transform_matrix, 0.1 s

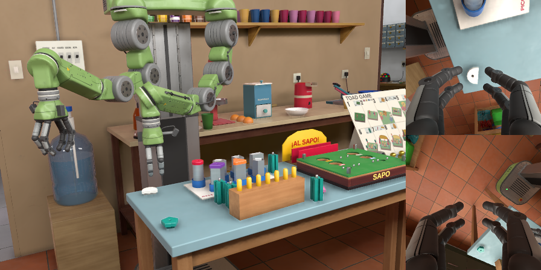R 310 -525 1001, 0 0 -100, -58 82 0, 34, tips 19 -25 146, 18 25 146, -18 25 146, -18 -25 146. L 324 -222 887, 0 2 -100, 96 -27 -1, 40, tips 18 28 147, 18 -28 147, -18 -28 147, -18 28 147. Base. Camera 1460 -588 1236, -88 43 -20, 45 89 -5
right matrix: -0.817 -0.576 0.002 0.310 -0.576 0.817 0.002 -0.525 -0.003 0.001 -1.000 1.001; gripper: 0.034; thumb: 0.019 -0.025 0.146; index: 0.018 0.025 0.146; middle: -0.018 0.025 0.146; ring: -0.018 -0.025 0.146
left matrix: 0.272 0.962 -0.004 0.324 0.962 -0.272 0.018 -0.222 0.017 -0.009 -1.000 0.887; gripper: 0.040; thumb: 0.018 0.028 0.147; index: 0.018 -0.028 0.147; middle: -0.018 -0.028 0.147; ring: -0.018 0.028 0.147
base: 0.000 0.000 0.000

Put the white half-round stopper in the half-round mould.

right matrix: -0.817 -0.576 0.002 0.310 -0.576 0.817 0.003 -0.526 -0.003 0.002 -1.000 1.001
left matrix: 0.297 0.955 -0.001 0.319 0.955 -0.297 0.002 -0.244 0.002 -0.001 -1.000 0.859
